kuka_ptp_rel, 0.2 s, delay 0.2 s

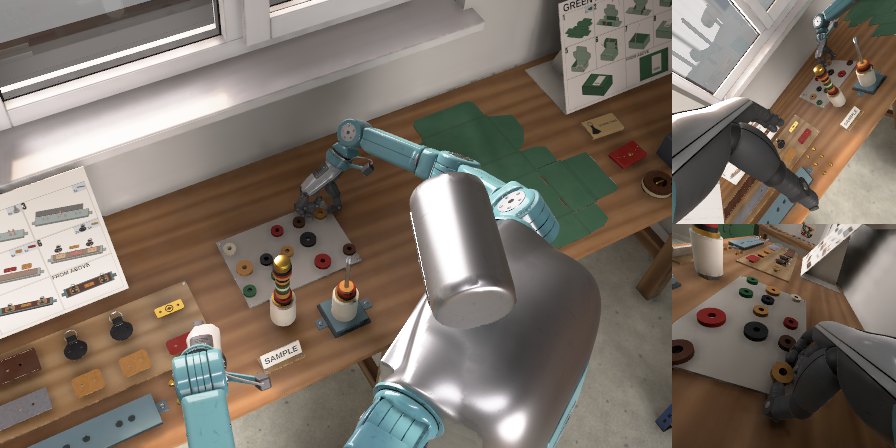R joints 53 35 -36 44 92 -74 -57, 542 -309 2, -27 24 -93, 66 75 0, 21, tips 17 22 106, 17 72 108, 7 44 74. L joints 9 107 20 129 117 -57 -1, 382 272 355, 0 0 -100, -71 70 0, 96, tips 15 12 123, 21 -106 124, 4 -106 125. Torso joints 280. Base. Camera -52 675 1558, 29 -51 -81, -84 -54 4

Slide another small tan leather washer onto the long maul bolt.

R: GRIP(13.9)
R: SET_thumb({thumb_x 0.0, thumb_y 2.4, thumb_z 0.0})
R: SET_index({index_x 0.1, index_y -2.5, index_z 0.0})
